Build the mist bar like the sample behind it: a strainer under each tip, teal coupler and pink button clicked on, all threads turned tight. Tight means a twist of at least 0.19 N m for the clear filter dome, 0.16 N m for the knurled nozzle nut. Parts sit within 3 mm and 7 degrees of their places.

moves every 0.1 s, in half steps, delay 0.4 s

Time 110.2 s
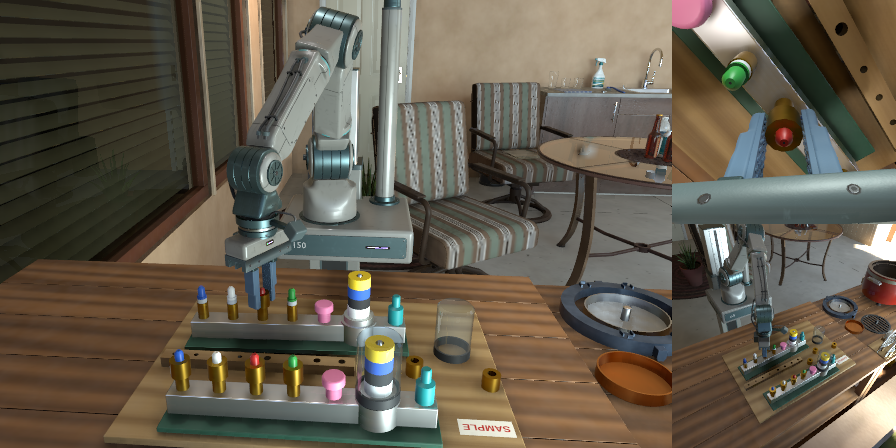C520 R467607439500600500435500424026e498498505

R501500502500606500500e545522488
R501500502500586500500e549526486
R501502502500562500500e562538481
R501500502500534500500e550532484
R501500502500512500500
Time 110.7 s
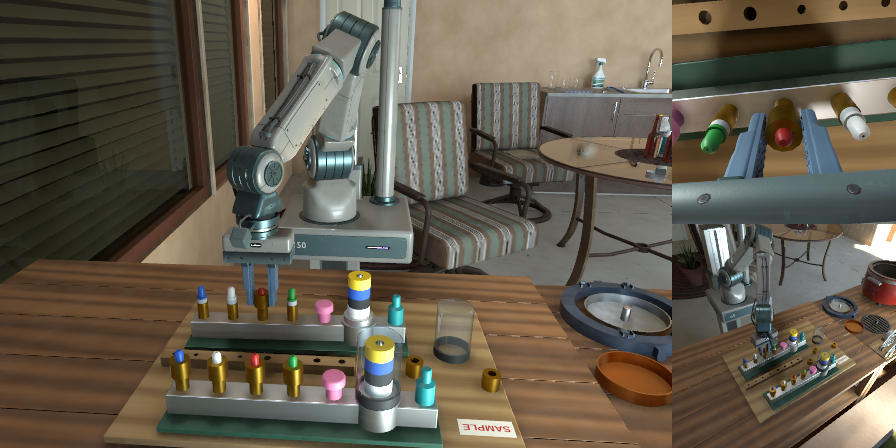C520 R467607439500600500404500526026e509503502

hold
hold
R501500502500498500510
hold
hold
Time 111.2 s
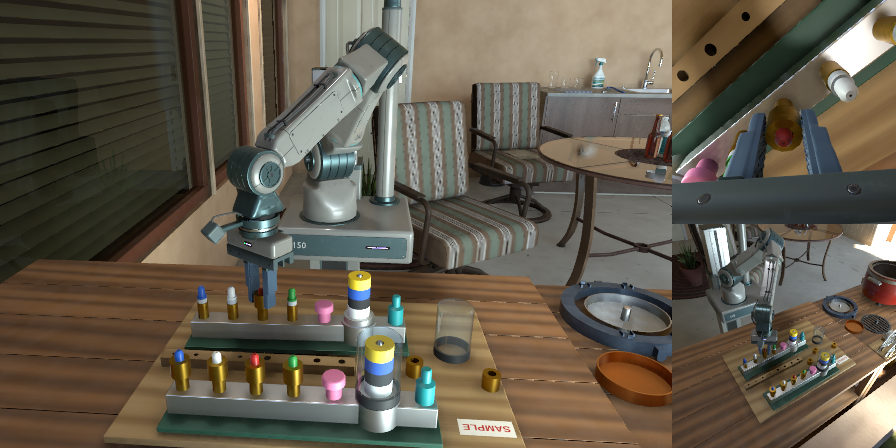C520 R467607439500600500421500562026e518508499

hold
R498500501500484500500
R498500501500456500500
R498500501500426500500
R500500500500404500500
